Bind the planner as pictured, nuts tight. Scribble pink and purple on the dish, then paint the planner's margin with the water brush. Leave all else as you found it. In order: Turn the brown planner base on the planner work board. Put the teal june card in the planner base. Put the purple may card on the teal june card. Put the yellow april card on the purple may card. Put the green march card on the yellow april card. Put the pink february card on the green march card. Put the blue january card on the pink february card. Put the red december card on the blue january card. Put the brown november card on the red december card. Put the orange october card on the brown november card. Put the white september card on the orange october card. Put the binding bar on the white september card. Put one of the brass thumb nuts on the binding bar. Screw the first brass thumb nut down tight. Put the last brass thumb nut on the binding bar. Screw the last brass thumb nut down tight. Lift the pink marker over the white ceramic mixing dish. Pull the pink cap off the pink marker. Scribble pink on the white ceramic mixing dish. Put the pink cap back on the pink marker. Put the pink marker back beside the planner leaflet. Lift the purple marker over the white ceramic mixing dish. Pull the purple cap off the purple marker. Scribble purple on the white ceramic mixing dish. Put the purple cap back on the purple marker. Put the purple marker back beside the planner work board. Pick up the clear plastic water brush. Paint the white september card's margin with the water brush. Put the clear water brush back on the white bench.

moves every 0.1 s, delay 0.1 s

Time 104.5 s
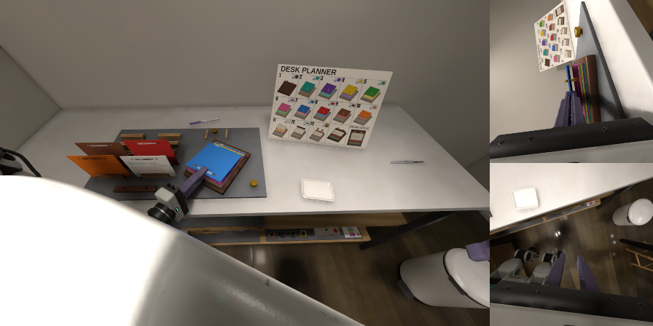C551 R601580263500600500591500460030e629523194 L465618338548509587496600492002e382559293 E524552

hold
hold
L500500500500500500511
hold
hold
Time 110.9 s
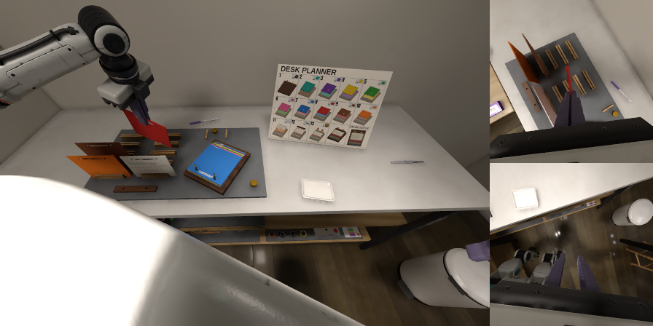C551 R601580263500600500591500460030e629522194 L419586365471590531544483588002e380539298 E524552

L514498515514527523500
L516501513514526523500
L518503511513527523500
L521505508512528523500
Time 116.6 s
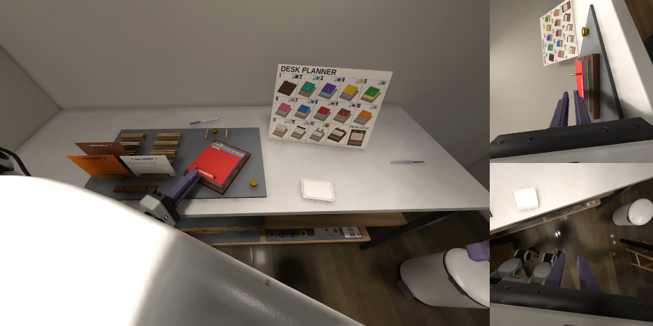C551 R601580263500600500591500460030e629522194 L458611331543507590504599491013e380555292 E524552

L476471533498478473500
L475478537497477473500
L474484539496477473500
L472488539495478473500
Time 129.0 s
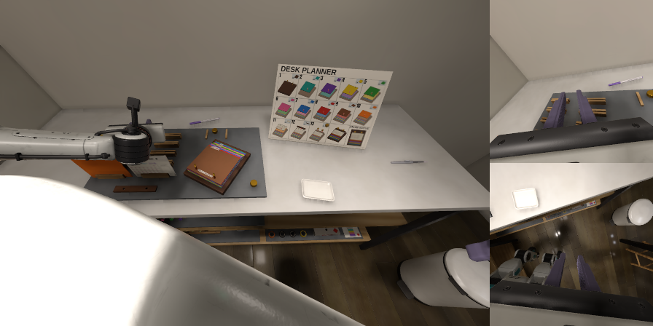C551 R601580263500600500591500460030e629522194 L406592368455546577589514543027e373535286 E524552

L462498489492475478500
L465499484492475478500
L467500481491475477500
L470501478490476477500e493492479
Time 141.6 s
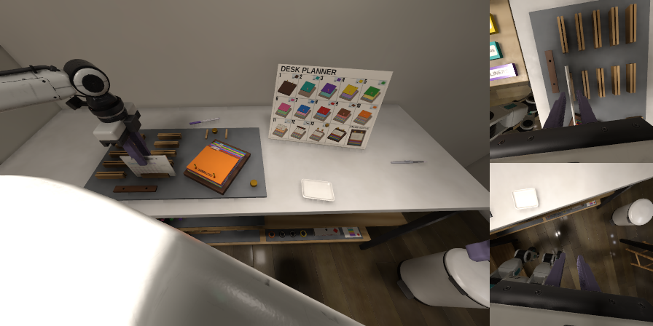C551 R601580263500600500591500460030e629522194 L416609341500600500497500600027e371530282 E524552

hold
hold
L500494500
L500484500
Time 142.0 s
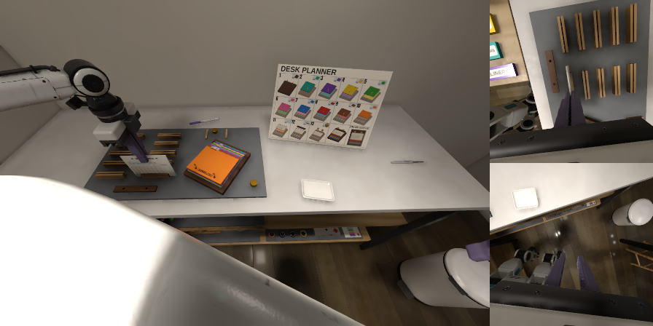C551 R601580263500600500591500460030e629522194 L416608341500600500497500600002e371530282 E524552

L499477501501501501500
L499475503502503502500
L499476509505509507500
L498478517508518514500
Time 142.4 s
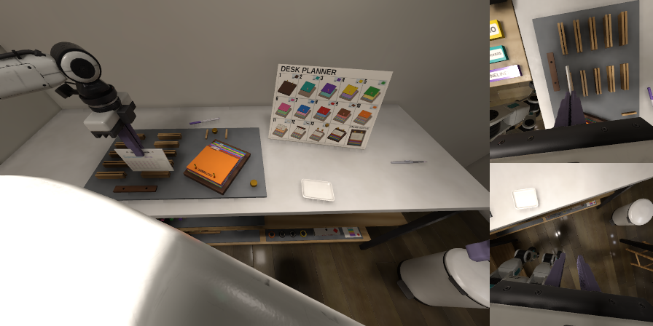C551 R601580263500600500591500460030e629522194 L416600341498600502500498600002e370529281 E524552

L499481523511524519500
L502485526513526521500
L507488528513527522500
L512492527513527523500e512513522
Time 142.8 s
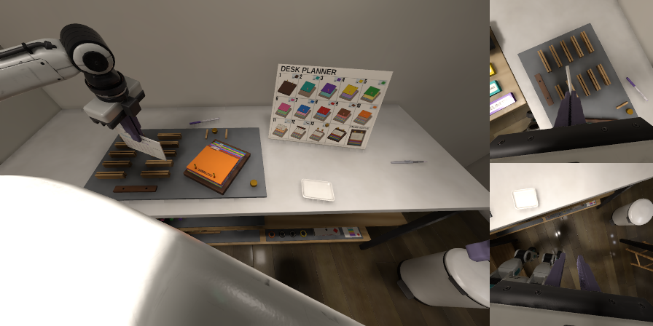C551 R601580263500600500591500460030e629522194 L415591350476595522534487593002e374534288 E524552

L516496526513528523500
L519498524512528523500
L522502521510528523500
L525504519509528523500
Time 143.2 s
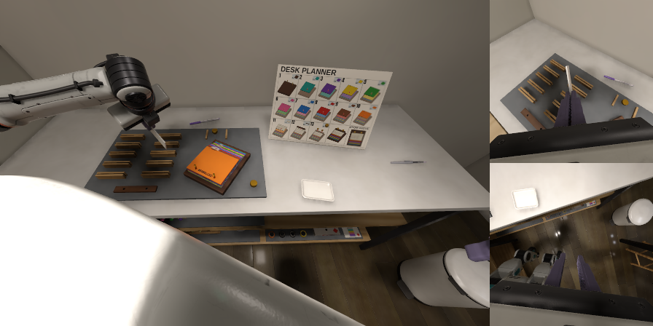C551 R601580263500600500591500460030e629523194 L423589363461573555577494563002e381542298 E524552

L527505515508529523500
L528507510507529523500
L527508505507527525500
L525508501507524528500
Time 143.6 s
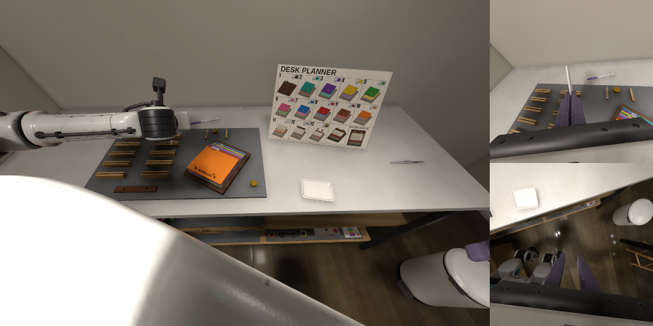C551 R601580263500600500591500460030e629523194 L434592368466555576594517529002e384547301 E524552

L524508497508522529500
L523508493508522529500
L522509488508522529500e503509501
L521510483508523528500
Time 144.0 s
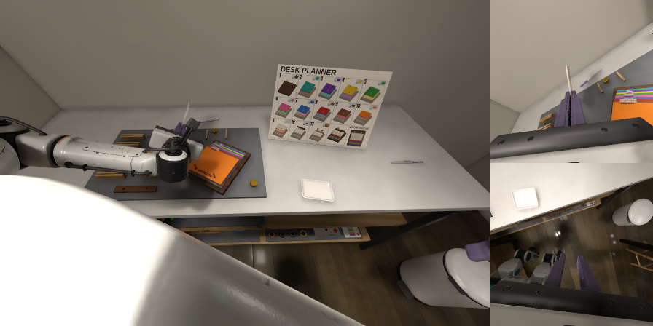C551 R601580263500600500591500460030e629523194 L446596366479529593579561498002e388555303 E524552

L521510478508525527500
L521511474507526526500
L520512470508526526500
L520513467509527525500
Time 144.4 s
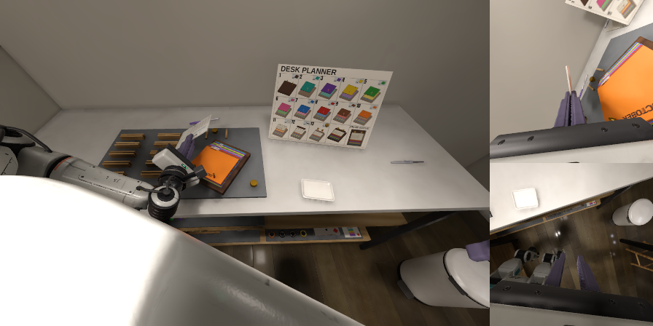C551 R601580263500600500591500460030e629523194 L455601356508515599543589483002e384555299 E524552

L519514466509527523500
L518514466508526522500
L515517472507521518500
L509520483505513511500
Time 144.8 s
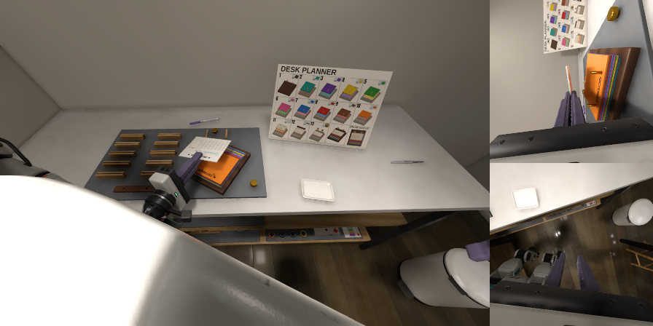C551 R601580263500600500591500460030e629523194 L463608341541511590503599487002e380552294 E524552

L504516493502506505500
L502508498
hold
L500500501500500500500
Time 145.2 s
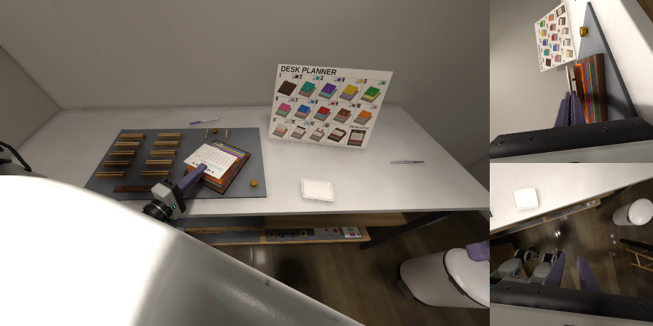C551 R601580263500600500591500460030e629523194 L465613337548512587494599490002e380554294 E524552

hold
hold
L500499500
hold
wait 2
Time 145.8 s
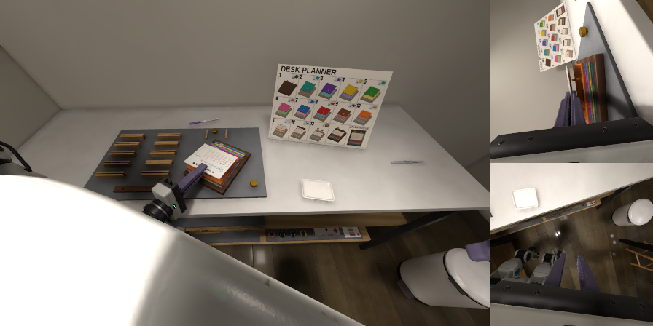C551 R601580263500600500591500460030e629523194 L465613338548512587494599490002e380554294 E524552

L500501500
L501502500
L501504500
L500504501
L500504500
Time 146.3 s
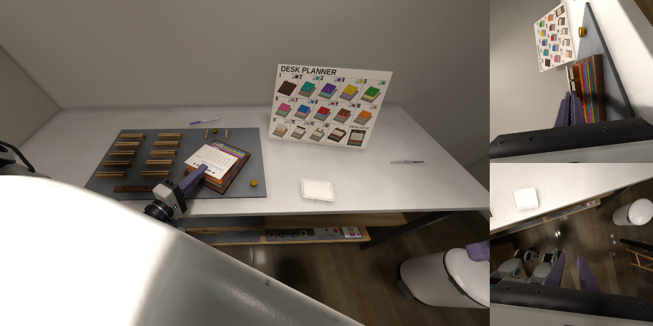C551 R601580263500600500591500460030e629522194 L465615338548512587494599490002e381555294 E524552

L500504500
L500503500
hold
hold
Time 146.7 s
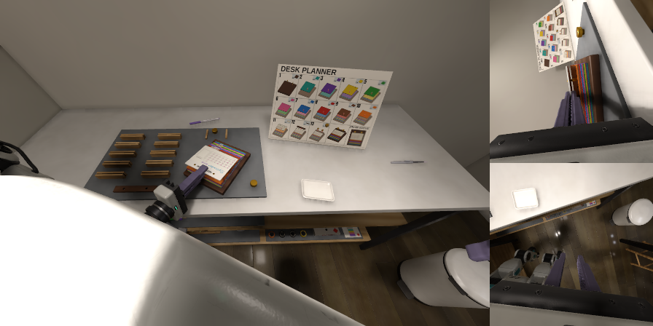C551 R601580263500600500591500460030e629523194 L465616338548512587494599490002e381556295 E524552

L500500500500500500511
hold
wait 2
L499500498
L494500490
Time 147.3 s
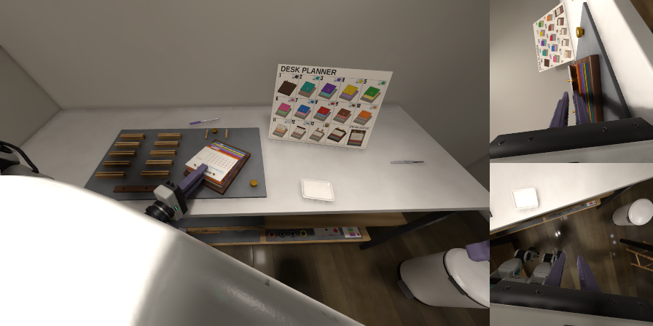C551 R601580263500600500591500460030e629523194 L465616337548511587494599490013e381556295 E524552

L490499481
L491498484
L495497492
L500496500
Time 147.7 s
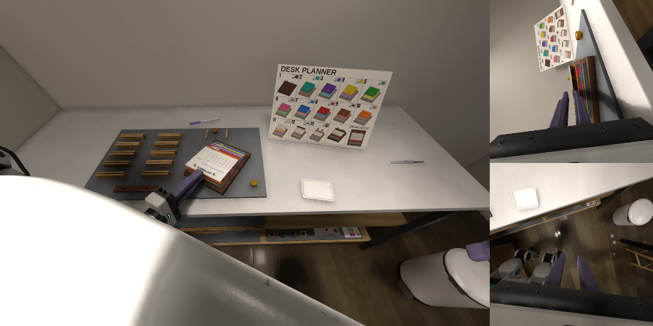C551 R601580263500600500591500460030e629523194 L462615332548512587494599490013e380555293 E524552

L503496504
L503498506e503499504
L503499505
L502500504
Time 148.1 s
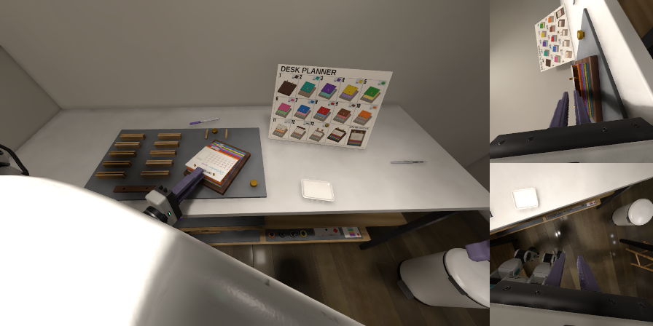C551 R601580263500600500591500460030e629523194 L463614333548511587494599490013e380554293 E524552

L499500500500499500500
L489497493499497499500
L477496490498493497500
L462497500495485494500
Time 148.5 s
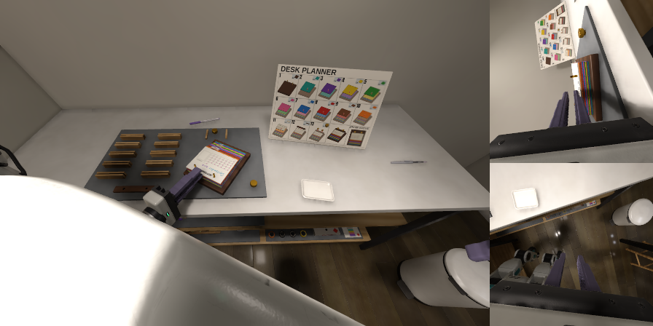C551 R601580263500600500591500460030e629523194 L458613331544512589497599488013e379553292 E524552

L451498514493478491525
L445499522493474488500
L443500525494472487500
L443501525494471485500
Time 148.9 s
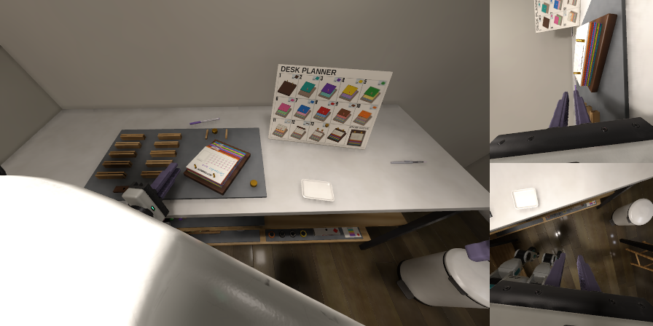C551 R601580263500600500591500460030e629523194 L438613338516517597516597481013e376550290 E524552

L445500524494471484500
L447500521495471483500
L450500518496471482500
L454501514496471481500
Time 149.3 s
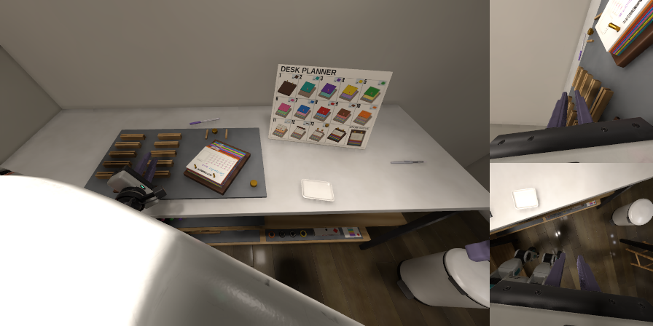C551 R601580263500600500591500460030e629523194 L414613348478526594548587487029e374544288 E524552

L458501510497470480500
L463502504497471480500
L467502499497471480500
L472502494498471480500
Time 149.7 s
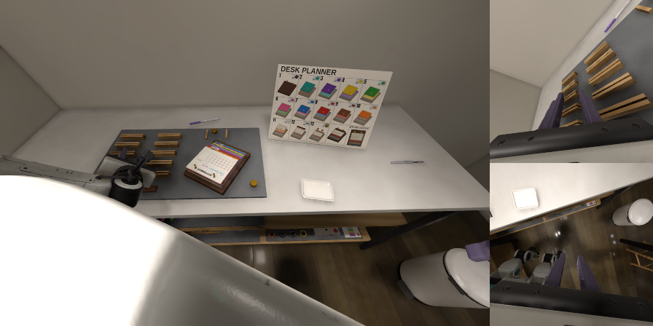C551 R601580263500600500591500460030e629523194 L394613351447544573575565515038e373538286 E524552

L477502489498471480500
L482503484498471480500
L486502481499471479500
L491501478500471479500e494492487
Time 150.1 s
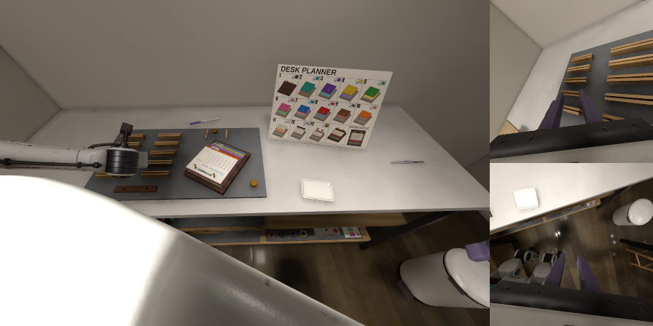C551 R601580263500600500591500460030e629523194 L386614346438561549578544544038e371534284 E524552

L495501475500471479500e493493485
L499500473499471478500e493493481
L502498472500471478500e493490477
L506498471500471478500
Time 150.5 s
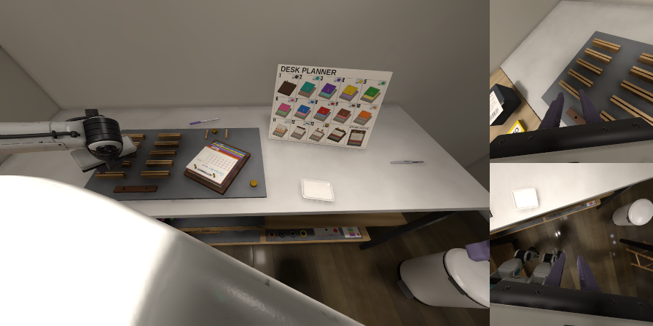C551 R601580263500600500591500460030e629523194 L385614333448583520557517580038e368529274 E524552

L510496472500472477500
L514493474500472476500
L518491475499473475500
L522488479499474475500e496498465
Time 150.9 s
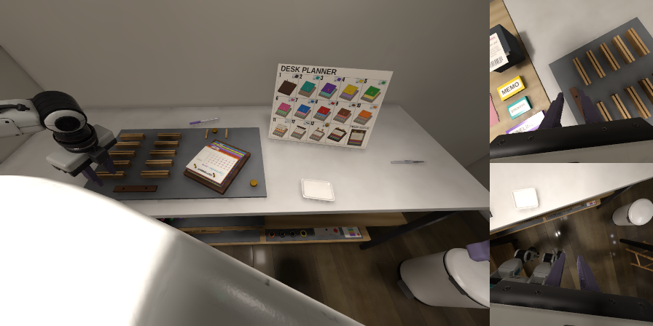C551 R601580263500600500591500460030e629522194 L390611323472596505526503597038e366526264 E524552

L524487483499477476500e498502469
L516492490499486485500e499502481
L505497497500495495500
hold
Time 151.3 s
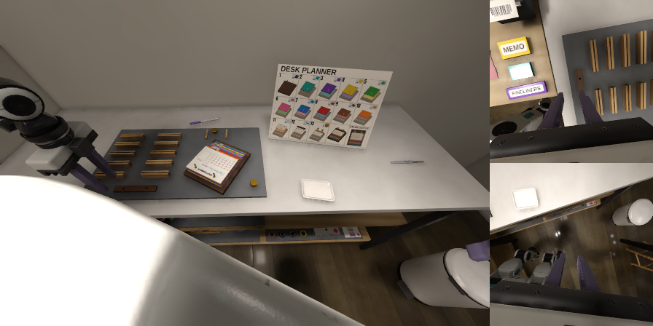C551 R601580263500600500591500460030e629522195 L398607317499600500499500600038e365525251 E524552

hold
B501500500
B509500500
B521500500
B528500500
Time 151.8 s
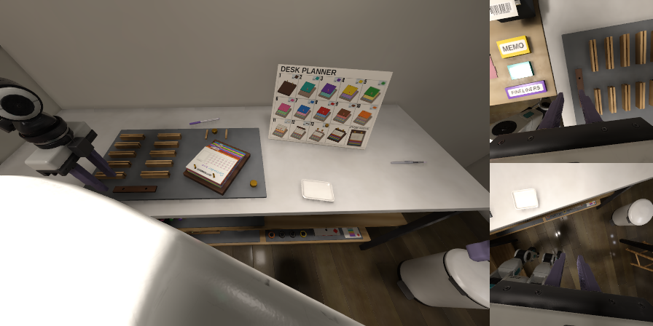C551 R601580264500600500591500460030e630523197 L398606317500600501499499600038e366526253 E524552

B523500500
hold
hold
hold
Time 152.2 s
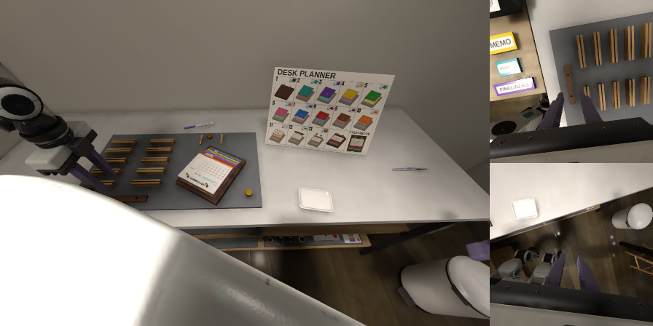C552 R601580263500600500591500460030e628522194 L397607317499600500499500600038e364525250 E524552

hold
hold
hold
hold
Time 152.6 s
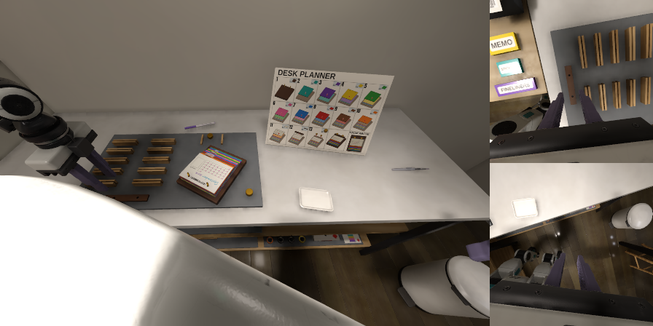C551 R601580263500600500591500460030e629522194 L398607317500600500499500600038e365525251 E524552

hold
L500520500
L500538500
L500539500
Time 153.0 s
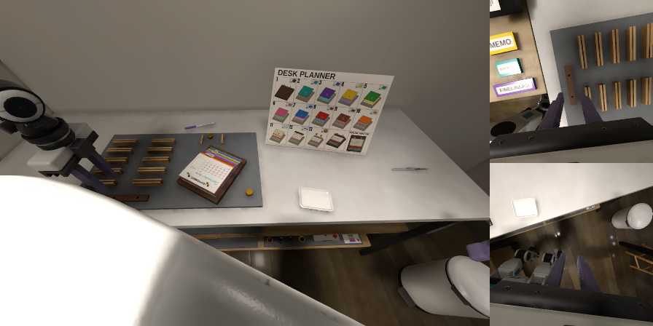C551 R601580263500600500591500460030e629522194 L398610317500600500499500600038e365525252 E524552

L501529500
L500515500
L500505500
hold
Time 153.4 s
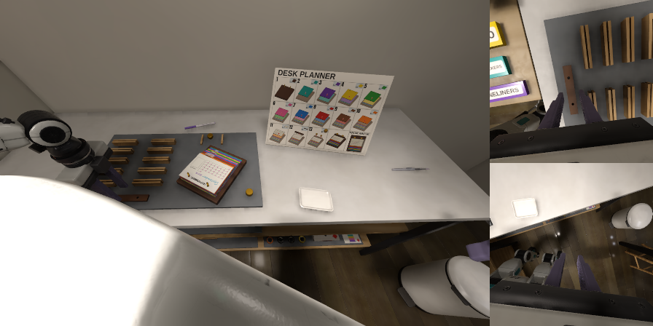C551 R601580263500600500591500460030e629522194 L398623317500600500499500600038e365526256 E524552

hold
hold
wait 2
L500510499
L501519498499500499500e500505507
